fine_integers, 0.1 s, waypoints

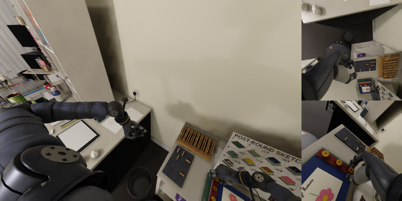R 456 -232 61, 0 -1 -100, 12 99 -1, 24, tips 15 28 124, 23 66 126, 7 66 125, -10 41 65, -22 39 59. L 388 235 305, 33 -81 -49, 19 -45 87, 17, tips 15 -31 125, 24 -62 126, 6 -63 125, -10 -40 66, -21 -39 60. Base. Camera 124 41 808, 67 37 -64, 48 -88 0
45641,-23177,6079,1829,31337,-100,2361,1454,2763,12430,2348,6641,12557,664,6607,12484,-1023,4081,6500,-2158,3889,5906,38762,23484,30498,20495,4051,2388,1656,1480,-3094,12464,2400,-6228,12561,637,-6273,12505,-952,-4031,6628,-2104,-3882,5989,0,0,0

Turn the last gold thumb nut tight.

45816,-23081,6079,-11835,29068,-55,2362,1443,2821,12426,2347,6576,12559,667,6624,12491,-1030,4114,6505,-2073,3895,5782,38828,23555,30498,20477,4009,2320,1646,1551,-3153,12383,2402,-6222,12562,642,-6372,12505,-955,-4039,6636,-2083,-3875,5986,0,-7,1
